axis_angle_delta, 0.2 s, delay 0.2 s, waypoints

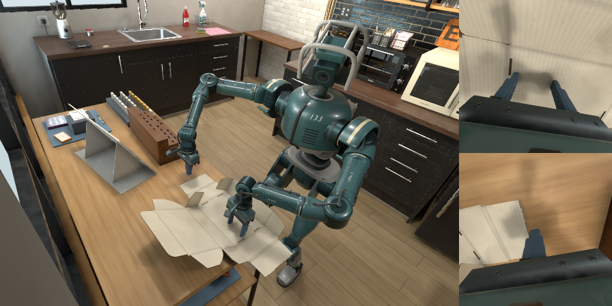R 479 -290 39, 0 1 -100, 5 -100 -1, 0. L 485 70 16, 10 0 -99, -1 -100 0, 66. Base. Camera 970 540 875, -53 -60 -60, -78 62 7

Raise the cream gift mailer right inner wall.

right position: -0.4 0.6 -3.0; rotation: -0.10 0.00 0.99 2.5
left position: -0.2 0.1 -0.8; rotation: 0.76 0.56 0.33 1.2; gripper: 6.6
base: 0.0 0.0 0.0
